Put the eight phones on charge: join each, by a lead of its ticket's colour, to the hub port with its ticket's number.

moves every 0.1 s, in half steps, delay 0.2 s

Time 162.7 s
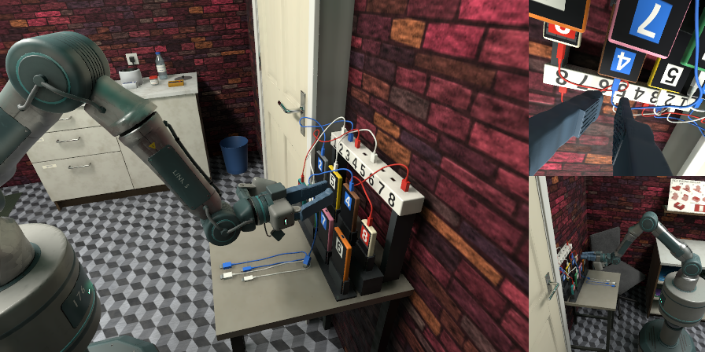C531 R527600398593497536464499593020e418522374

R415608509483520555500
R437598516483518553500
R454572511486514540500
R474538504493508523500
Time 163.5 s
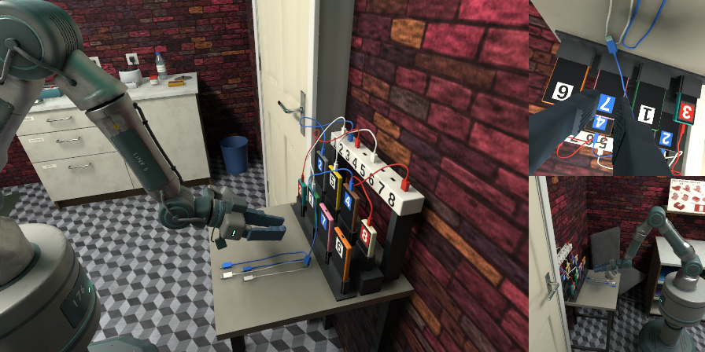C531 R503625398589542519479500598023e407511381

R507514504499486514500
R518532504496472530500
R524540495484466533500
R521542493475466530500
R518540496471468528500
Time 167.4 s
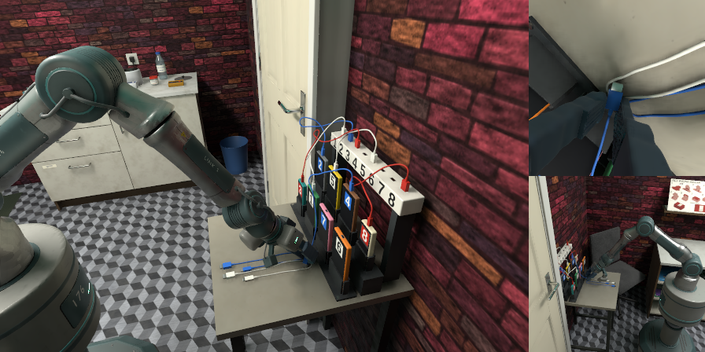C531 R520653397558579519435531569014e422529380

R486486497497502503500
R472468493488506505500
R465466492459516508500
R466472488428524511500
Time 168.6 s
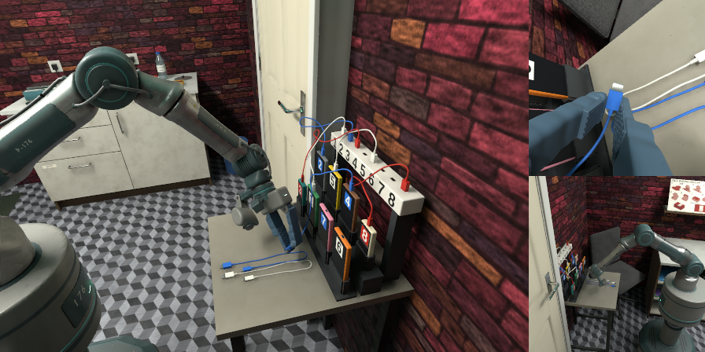C531 R508644395537576446428560534014e418532405

R474472519552472550500
R478452528555478527500
R486426536555488498500
R501394540543494457500
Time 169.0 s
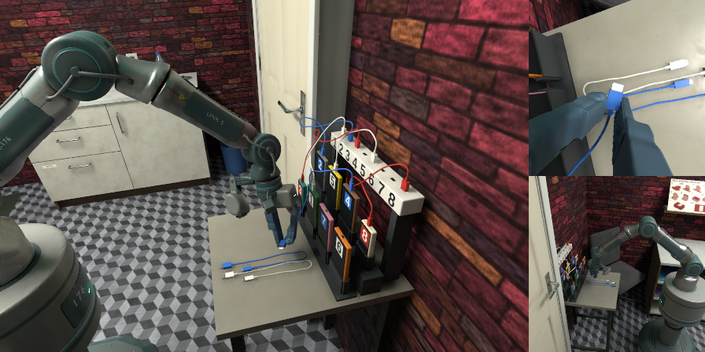C531 R502640398514597481406519529014e416524393

R516372541529496425500
R520358546524496407500
R522356547523496406500
R525356544527498406500
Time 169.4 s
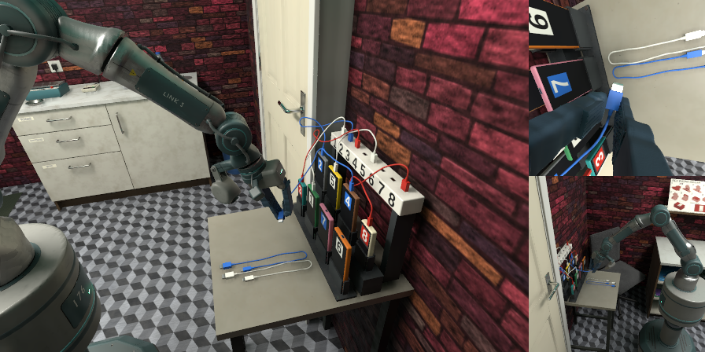C531 R503620406546589508414541531014e402507386

R533358543531500407500
R552376539548506414500
R578404531566512431500
R600446525584516467500
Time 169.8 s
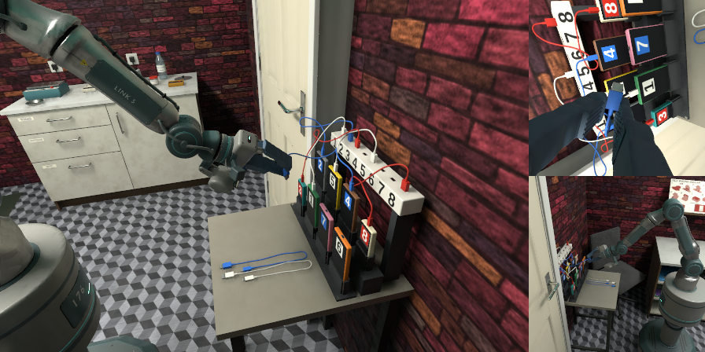C531 R509592414588542521453578542014e387496385

R610474524594514498500
R611490522598512517500
R609498522596512522500
R615500523577508518500
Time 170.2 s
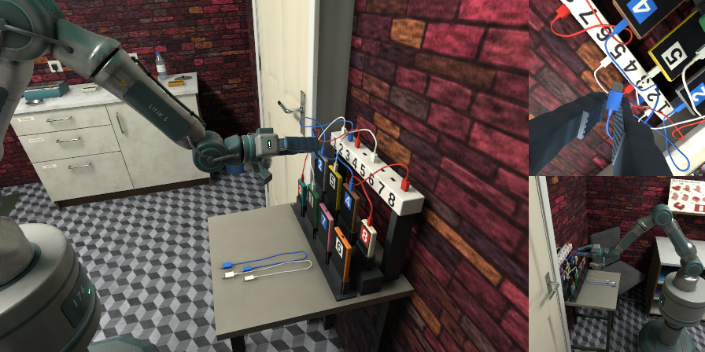C531 R529582420596511525473547584014e400505388

R616502525554506514500
R598504519528502507500
R571504514511502504500
R538502506
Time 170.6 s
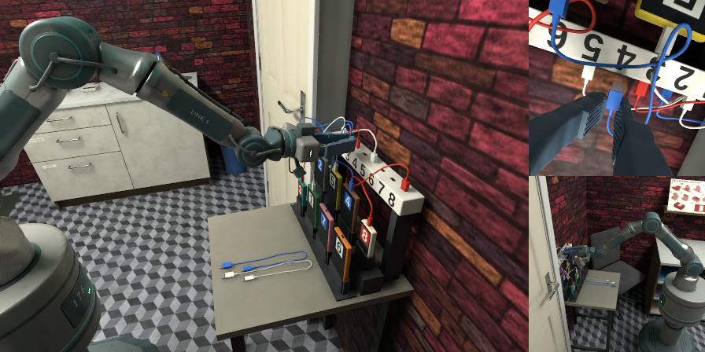C531 R551582425596511524475500597014e412518391

hold
hold
hold
hold
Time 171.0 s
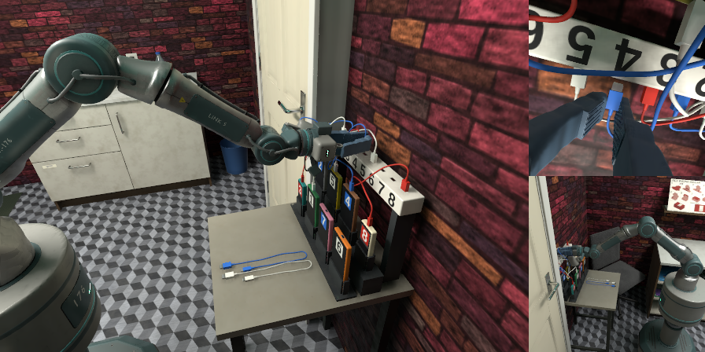C531 R558583426596510524476498597014e417525392

hold
R503498496
hold
hold
hold
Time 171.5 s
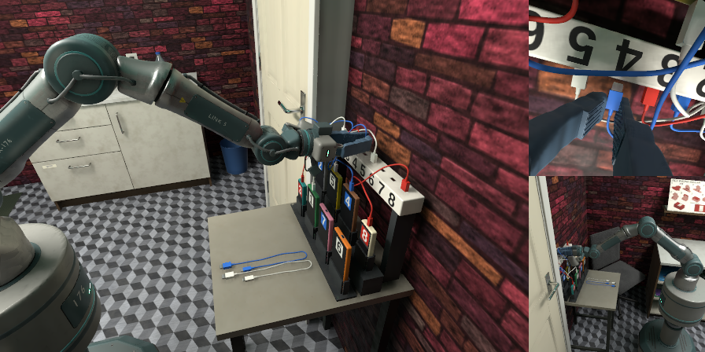C531 R559583426596511524476498597014e417525392

R498498502502496498500
R500500502503492496500
hold
R500500500500496498500
R498500502
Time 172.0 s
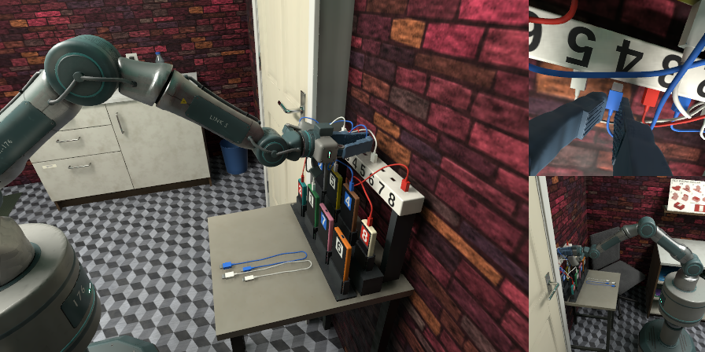C531 R559583426596510527474497596014e418526391

R498504502
R498508502
R498512502
R498516500
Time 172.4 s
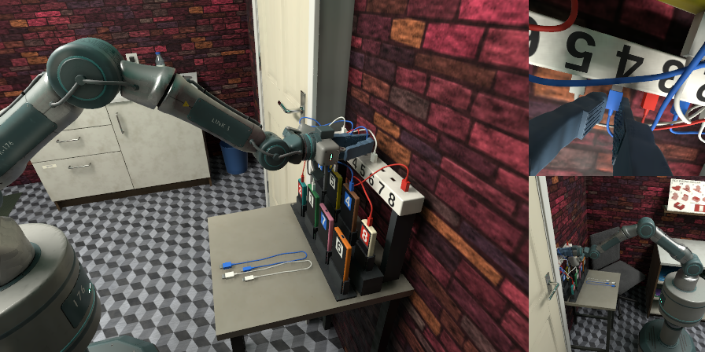C531 R559584426596509528472497596014e419527391

R498522500
R498528500
R498532500
R498532500
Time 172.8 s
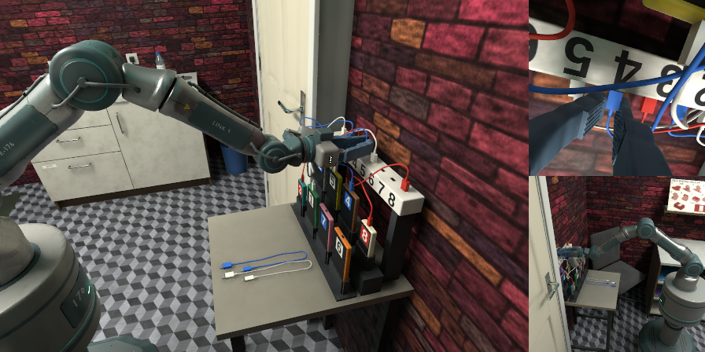C531 R559585426596508528472497596014e420528391

R498524500
R498516500
R498506500
R498498500
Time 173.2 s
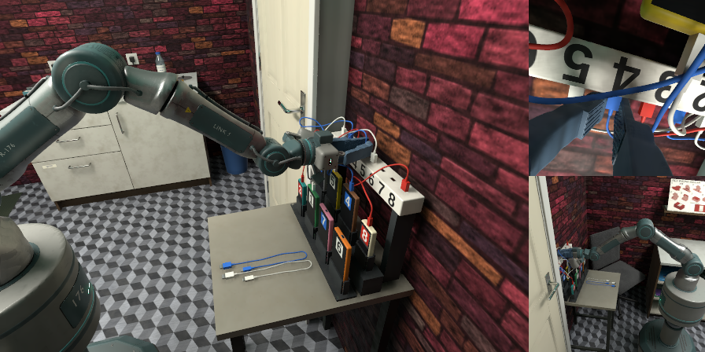C531 R559586426596507528472498596014e420529391

R498492500
hold
hold
hold
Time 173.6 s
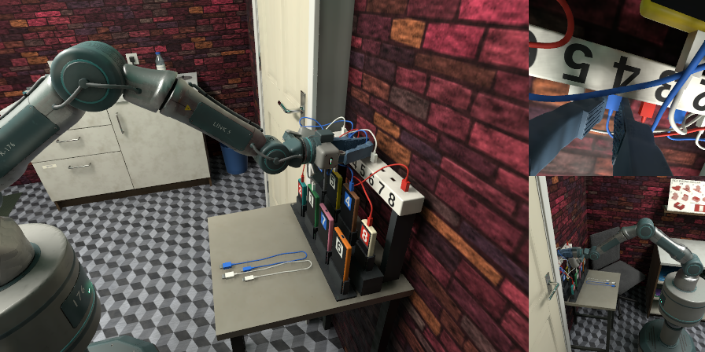C531 R559586426595509528472497596014e420528391

R496496499
R496500499500500500510
R496500499500500500507
hold
hold
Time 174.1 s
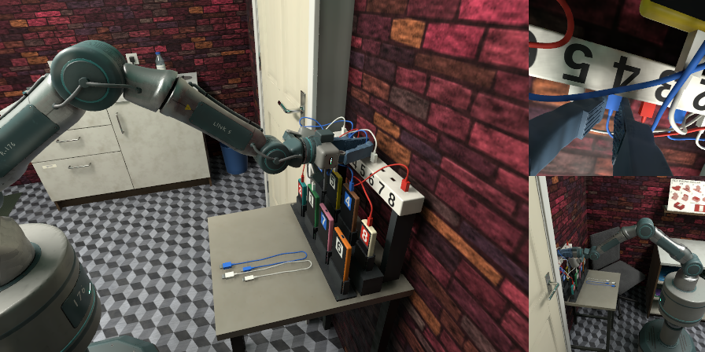C531 R559586426595509528472497596014e419528391

R492500498
R469496491
R436492482
R400482471
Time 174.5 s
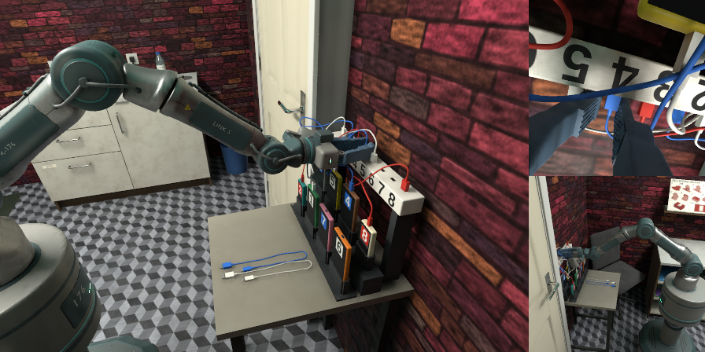C531 R559587426595509528472497596021e419528391

R377482464
R364494457
R367512454495500503511
R387540456466500517500
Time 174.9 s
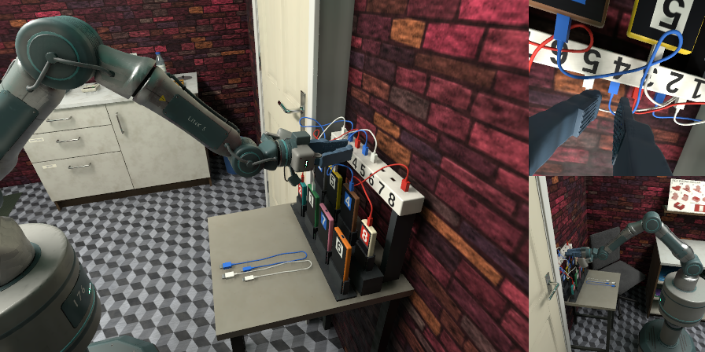C531 R542585421596509528472497596021e410515388

R409558459435498532500
R424572463417492543500
R430578465416484546500
R440570470430478544500
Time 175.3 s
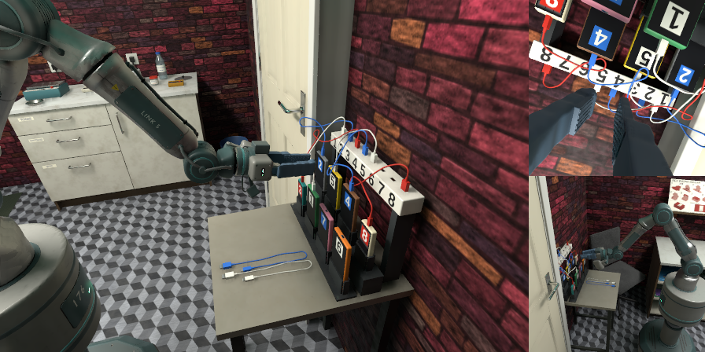C531 R519591413594524525471514595032e398503385

R450558476448476540500
R456548477457478536500
R450554476456470541500
R437568473451458550500
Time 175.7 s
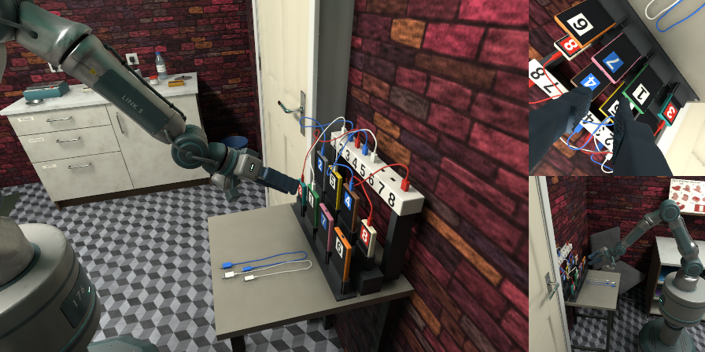C531 R507605407579559516451545574032e391499384

R428576463451448558500
R425576463460442560500
R425574465471438561500
R422576467483432565500
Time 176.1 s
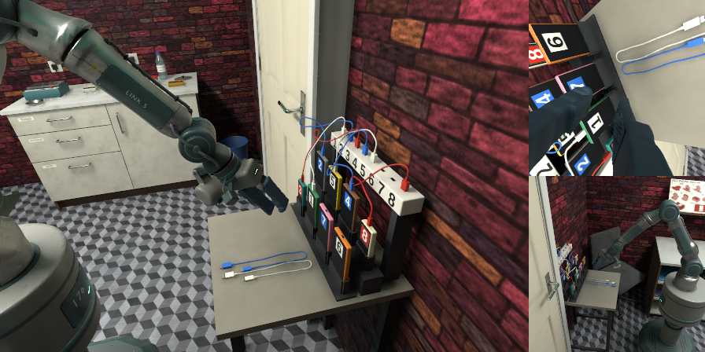C531 R494621400547588509416541536032e395501382

R423580469494434564500
R430586470504446552500
R442588477507464536500
R464578485506482519500
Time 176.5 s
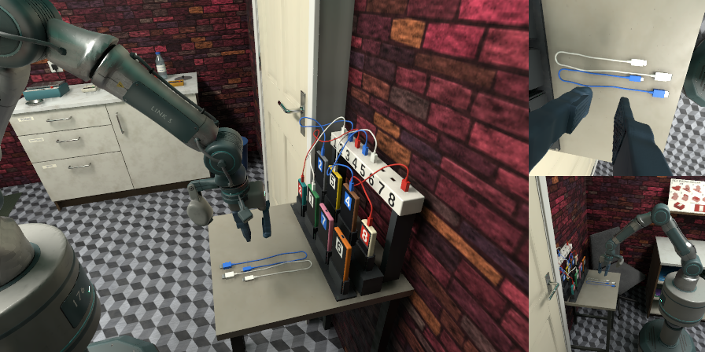C531 R481634395507599511400508495032e404508380

R483558495
R492530498
hold
hold
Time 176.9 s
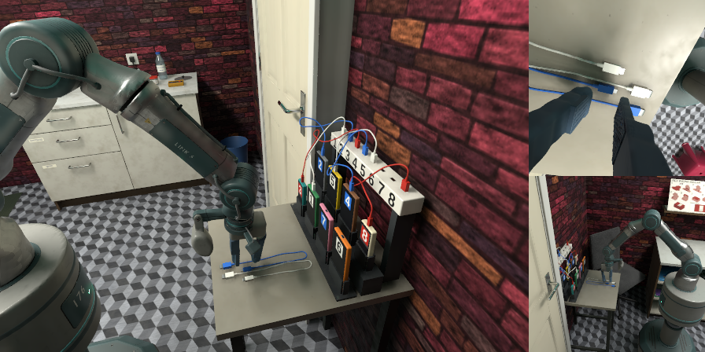C531 R473650391488598514403491478032e414518378

hold
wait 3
R498496502
hold
hold
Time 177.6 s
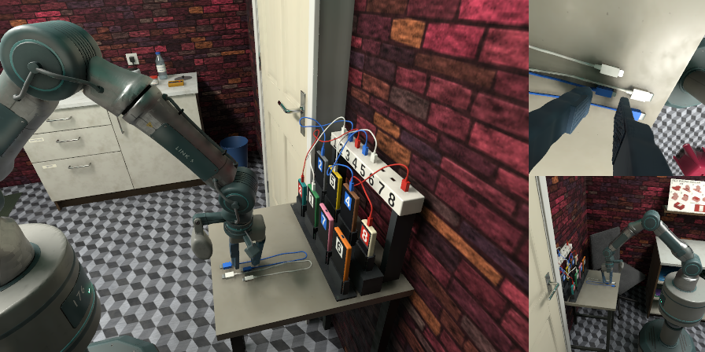C531 R473651391489598514403492479032e414519378

hold
R500508502
R502516502500498500500
R502520502
R500516502
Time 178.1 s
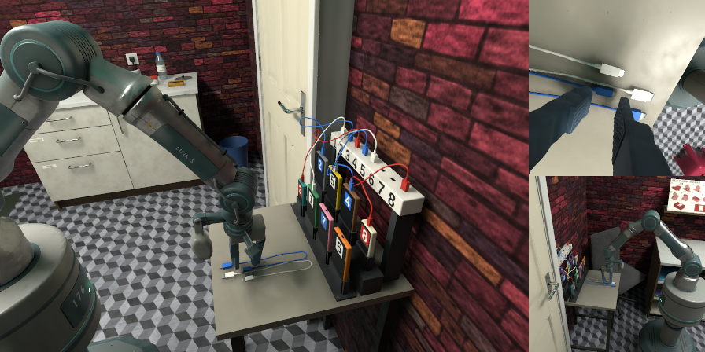C531 R473653392488598514403492479032e415520378

R498514501
R498510501
hold
R496504499500500500492
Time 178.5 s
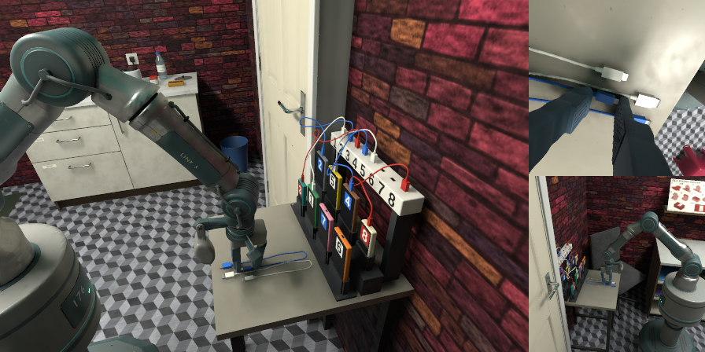C531 R474656392489598514403492478032e417521378

hold
hold
hold
R496502499
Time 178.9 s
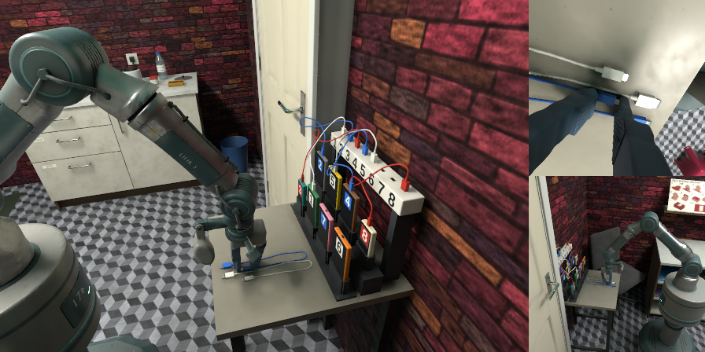C531 R474656392489598514403493478026e417521378

R497488493500492502500
R500474484500486502500
R507472463500480500500
R510486449500478500500
R509502461500482500500
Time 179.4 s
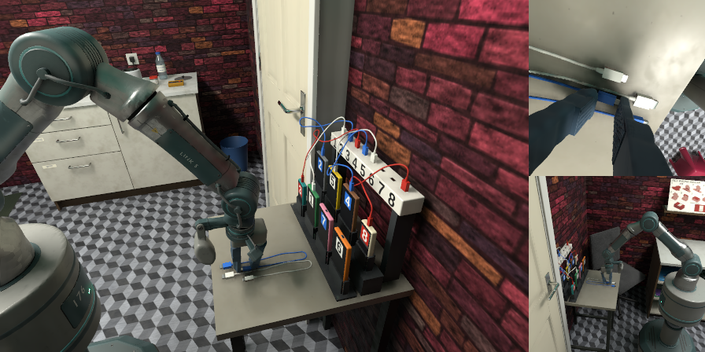C531 R474654391488598513404492474026e416521378

R503510486500490500500
R499506502
R498500504498500499506
hold
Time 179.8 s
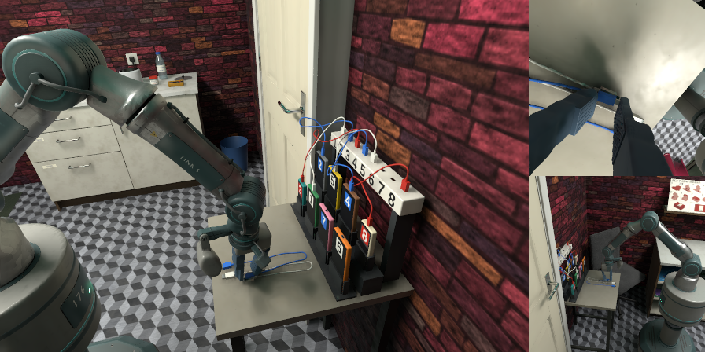C531 R476653383486598512408492462026e417522374

R497498501
hold
R499496502500502500500
R504482502499514502500
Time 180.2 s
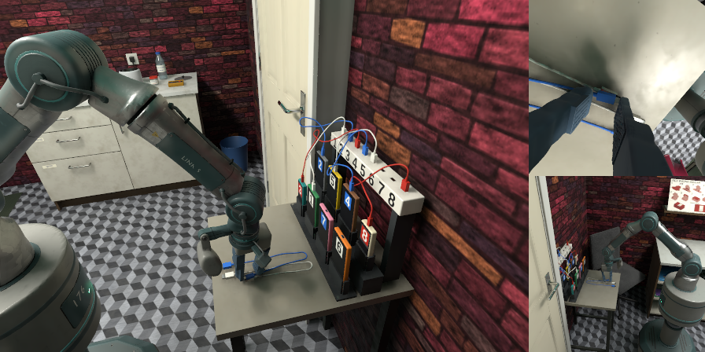C531 R476654384487598511408492462032e417522375

R507472503499530502500
R509474504496558505500
R509488505494580506500
R511498506492594509500
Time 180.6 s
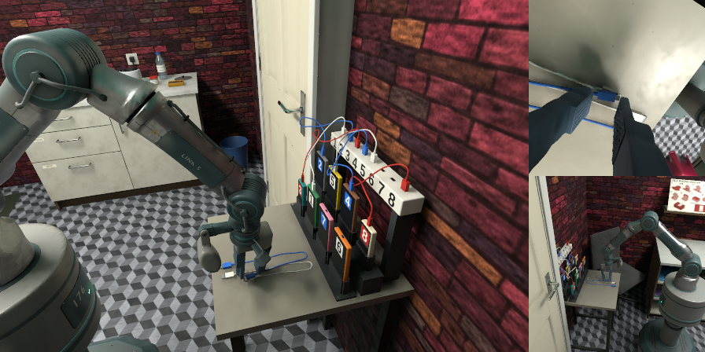C531 R477650384487598513404491475032e416520374

R512500507492598510500
R513498505493600509500
R512498505494598508488
R511498504493594508500
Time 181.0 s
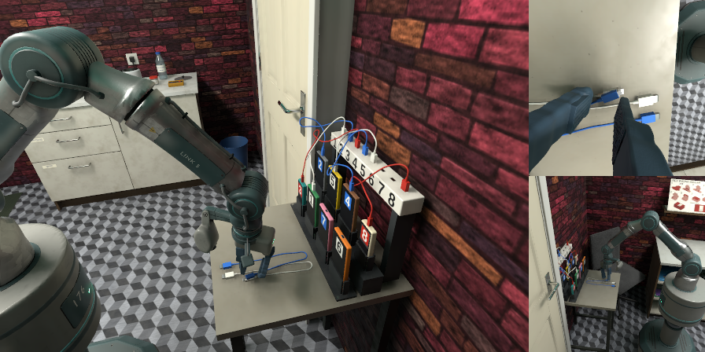C531 R479650385490598514406485531032e416521374

R511498505493590507500
R510498504494580506500
R508498503495564504500
R504498502496538503500
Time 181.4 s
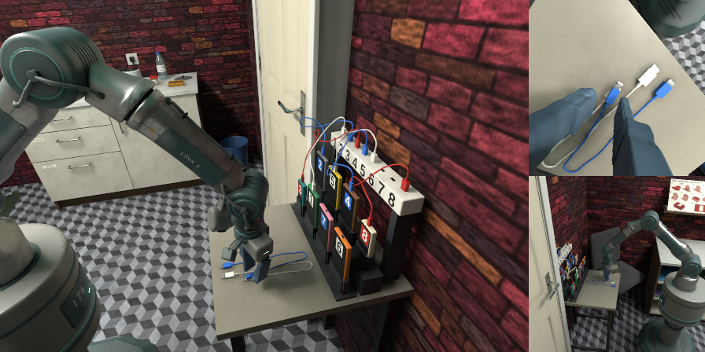C531 R482650386494599515446484582020e416521374

hold
hold
hold
R496508499500484500500
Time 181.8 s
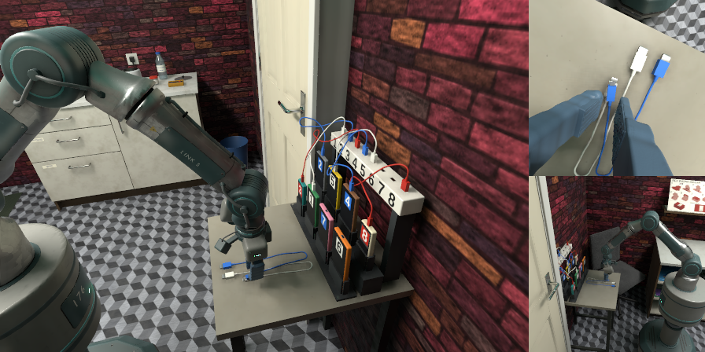C531 R483650386496599514474485595020e416521375

R494518498502470501500
R496524501502474501500
R497520501
R497518501
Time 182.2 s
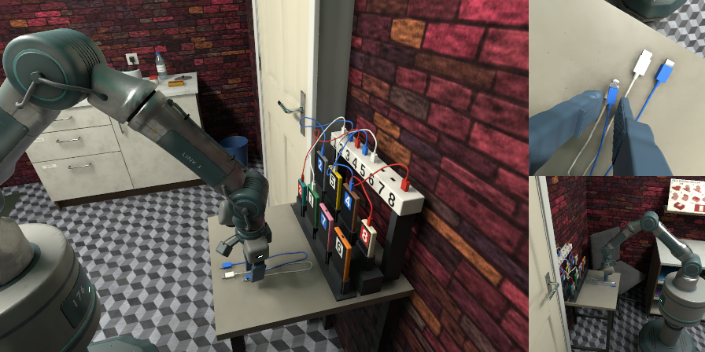C531 R482653386494599514462484591020e418523375

R497514501
hold
R500506500498500499480
hold
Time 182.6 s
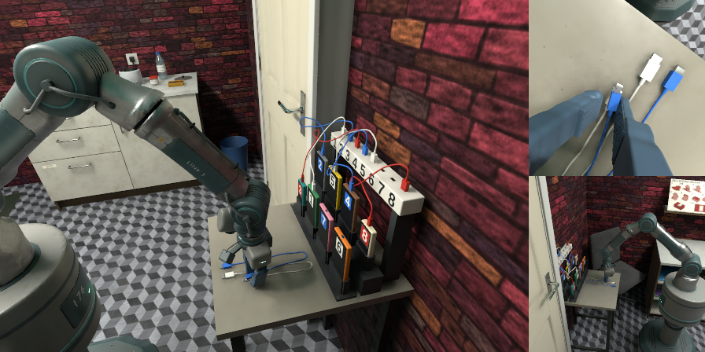C531 R482656386494599514460484590020e419524375

hold
hold
hold
hold
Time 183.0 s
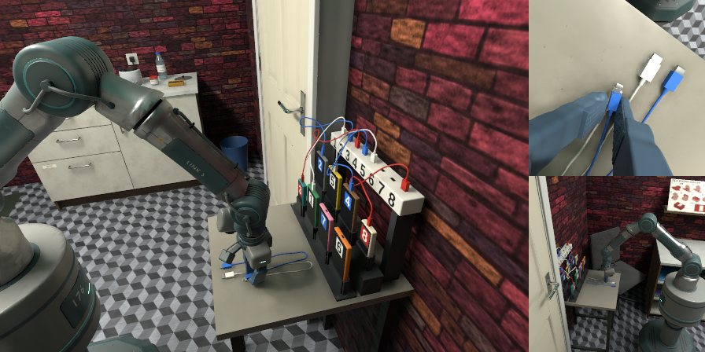C531 R482656386494599514459485590010e419525375

hold
hold
R509478500498500499500
R519454503497492496500
R526444506494460490500
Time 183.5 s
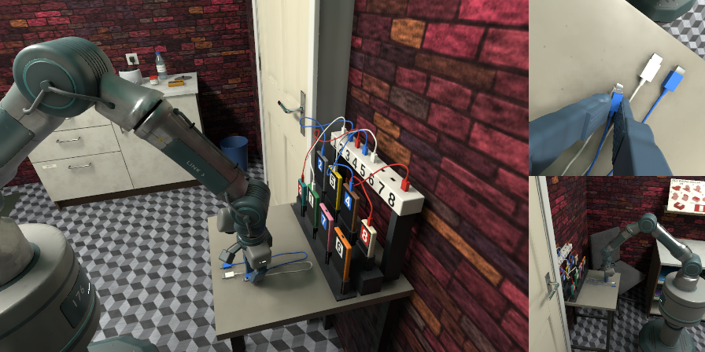C531 R482656386494599514459484590009e419525375

R527452510491428486500
R524462510490406486500
R525464511489404485500
R527454513487420472500
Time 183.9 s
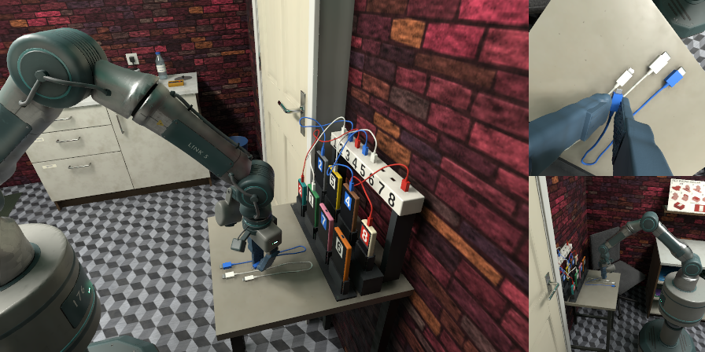C531 R488646387497600507425493566009e416521378

R533442515484444454500
R533434518490466432500
R531434518502480418500
R529434515511488410500
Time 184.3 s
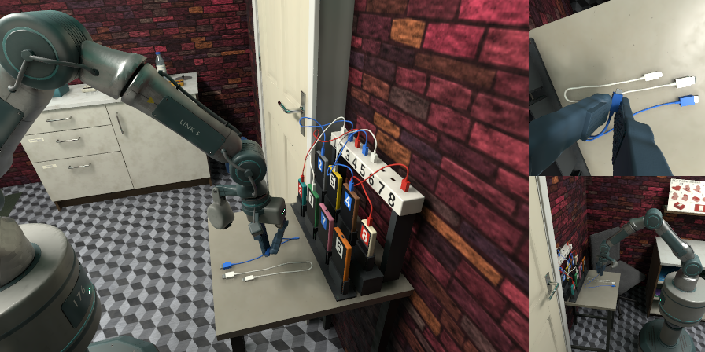C531 R494637390518598500406517530009e411515381

R528432517518490412500
R528432517523490414500
R532432522533490417500
R536436519545490418500
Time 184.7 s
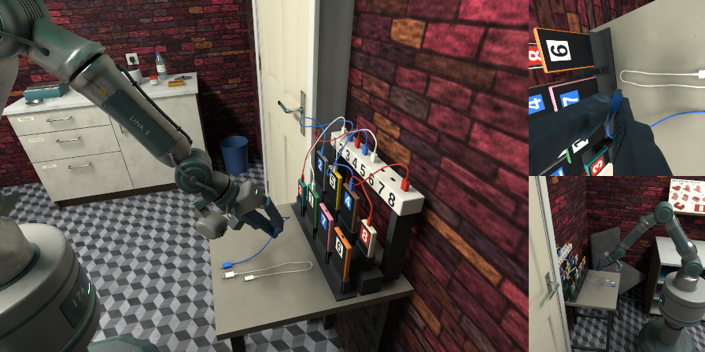C531 R501623394574566513433570526009e398503380

R541442516562490424500
R543452513576492439500
R548462512587494466500
R546474510592496494500
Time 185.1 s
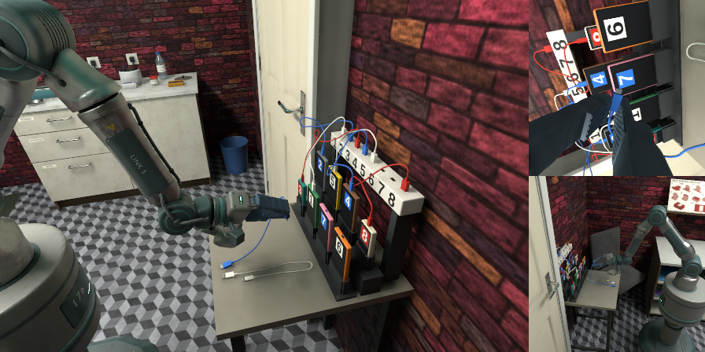C531 R508613397593520531467582547009e407510376

R542486510595496516500
R542496509592496529500
R551500511581496532500
R560500513563498525500
